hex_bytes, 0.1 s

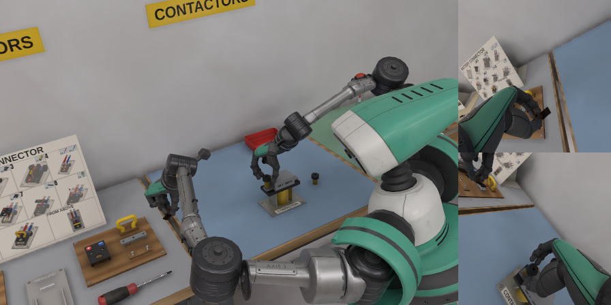R 45 774 1139, 0 100 1, -78 -1 62, 33, tips 15 23 125, 23 71 125, 6 71 125, -10 40 66, -21 39 60. L -240 773 1008, 0 100 0, 77 0 -64, 8, tips 15 -35 124, 23 -59 125, 6 -57 125, -10 -43 56, -22 -42 51. Base. Camera 896, -5 51 86, 100 9 0

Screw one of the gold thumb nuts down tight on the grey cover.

7F87F68118057F159CC3880080D8008007F38008007F3800800800800800800800800800800800800800FFF800800800800800800800800800800800800800800800800800800
